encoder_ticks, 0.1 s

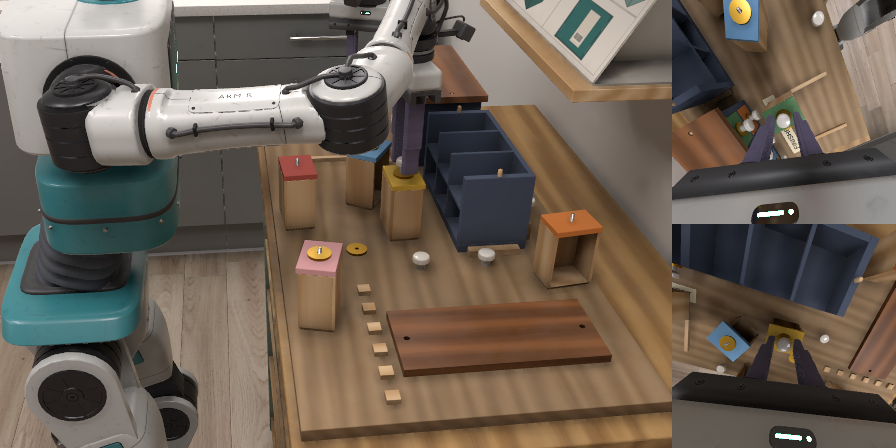R joints 96 15 -82 82 94 -100 -120, 484 -38 144, 0 1 -100, 14 -99 -1, 35. L joints 116 47 -109 98 -73 88 118, 470 246 143, 0 0 -100, -94 34 0, 35. Torso joints 388. Base. Camera 209 -1181 724, 13 85 -51, 99 -14 2
3138,2221,1120,2978,3122,906,677,35,3372,2586,803,3167,1222,3048,3389,35,388,0,0,2048

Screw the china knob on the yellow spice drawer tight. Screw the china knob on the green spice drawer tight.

3129,2222,1132,2983,3109,900,432,0,3382,2582,791,3167,1227,3042,3636,0,388,0,0,2048
